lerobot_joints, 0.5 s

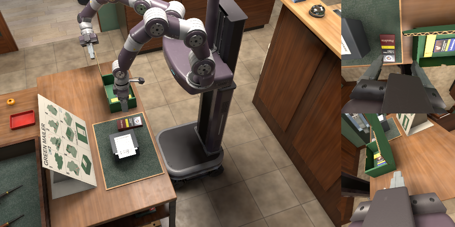R joints 31 75 -13 78 -132 -80 44, 508 -269 132, 4 83 -55, 98 -14 -13, 0. L joints -11 16 38 96 1 30 -5, 413 119 132, 0 -1 -100, -26 -96 1, 79. Torso joints 794. Base. Camera 521 1120 1270, -20 -59 -78, -95 32 0
{"right_j1.pos": 31.3, "right_j2.pos": 75.3, "right_j3.pos": -13.4, "right_j4.pos": 78.1, "right_j5.pos": -131.8, "right_j6.pos": -80.0, "right_j7.pos": 43.7, "right_grip.pos": 0, "left_j1.pos": -10.9, "left_j2.pos": 16.2, "left_j3.pos": 38.3, "left_j4.pos": 95.9, "left_j5.pos": 0.8, "left_j6.pos": 29.6, "left_j7.pos": -5.1, "left_grip.pos": 84, "t1.pos": 794.2, "forward.pos": 0.0, "left.pos": 0.0, "turn_left.pos": 0.0}

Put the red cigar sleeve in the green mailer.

{"right_j1.pos": 31.3, "right_j2.pos": 75.1, "right_j3.pos": -13.4, "right_j4.pos": 78.4, "right_j5.pos": -131.8, "right_j6.pos": -79.9, "right_j7.pos": 43.6, "right_grip.pos": 0, "left_j1.pos": -4.5, "left_j2.pos": 22.8, "left_j3.pos": 42.3, "left_j4.pos": 93.6, "left_j5.pos": -0.1, "left_j6.pos": 21.3, "left_j7.pos": -0.9, "left_grip.pos": 95, "t1.pos": 794.3, "forward.pos": 0.0, "left.pos": 0.1, "turn_left.pos": 0.0}
